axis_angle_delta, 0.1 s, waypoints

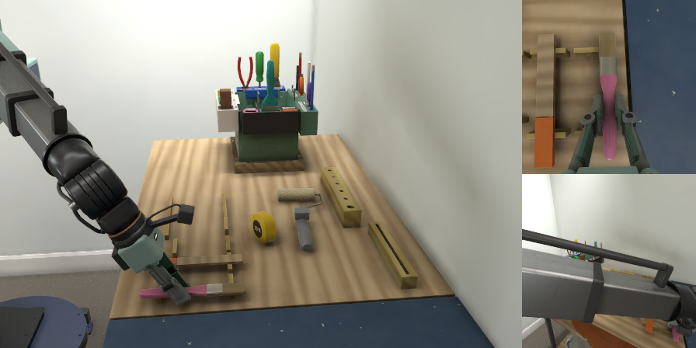R 574 -564 23, 50 0 -86, 1 -100 0, 16. Base. Camera 644 -1293 560, 8 91 -41, 100 -9 0

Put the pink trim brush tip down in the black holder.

position: 0.0 0.0 0.0; gripper: 0.2
base: 0.0 0.0 0.0
